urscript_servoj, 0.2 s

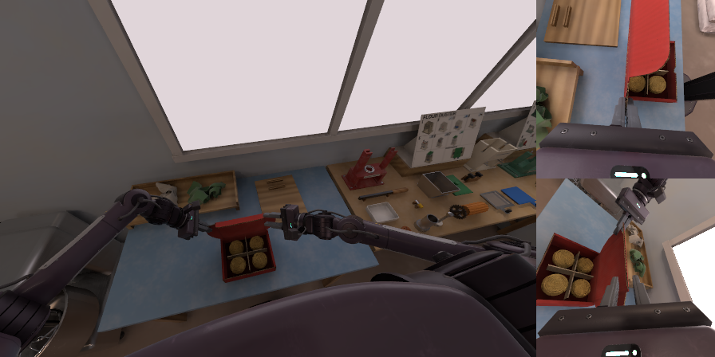R joints -4 62 -41 117 -8 -1 -18, 421 -104 263, 54 71 -45, 66 -3 75, 24. L joints 43 40 -58 79 -68 -5 18, 483 123 188, -2 -50 -87, -100 7 -1, 2. Torso joints 936. Base. Head -16 50. Camera 129 -22 862, 61 -18 -77, -27 -96 0
servoj([-0.0747, 1.0886, -0.7138, 2.0464, -0.1442, -0.0116, -0.3162]) # right
rq_move(199) # right
servoj([0.7435, 0.6912, -1.0151, 1.3773, -1.1873, -0.0917, 0.3110]) # left
rq_move(250) # left
set_torso([0.936])
set_base([0.000, 0.000, 0.0000])
set_head([-0.2785, 0.8739])

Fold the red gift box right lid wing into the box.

servoj([-0.0100, 1.1377, -0.6760, 2.0551, -0.3019, -0.0614, -0.1223]) # right
rq_move(190) # right
servoj([0.7463, 0.6869, -1.0166, 1.3686, -1.1911, -0.0876, 0.3088]) # left
rq_move(255) # left
set_base([0.000, 0.000, 0.0002])
